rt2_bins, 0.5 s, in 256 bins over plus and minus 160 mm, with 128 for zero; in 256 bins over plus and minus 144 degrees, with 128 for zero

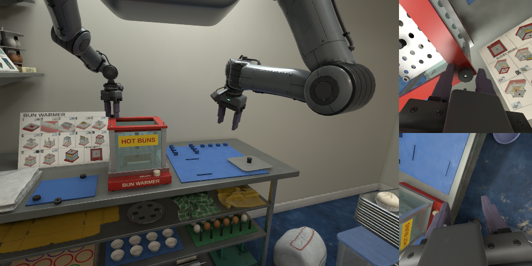R 295 -226 319, 34 0 -94, -67 -70 -24, 56. L 616 295 282, 0 0 -100, 47 88 0, 42. Base. Camera -511 -21 482, 96 -12 -25, -11 -99 5

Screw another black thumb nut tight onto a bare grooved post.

0 128 128 128 128 128 128 102 129 135 145 128 127 131 142 128 128 128
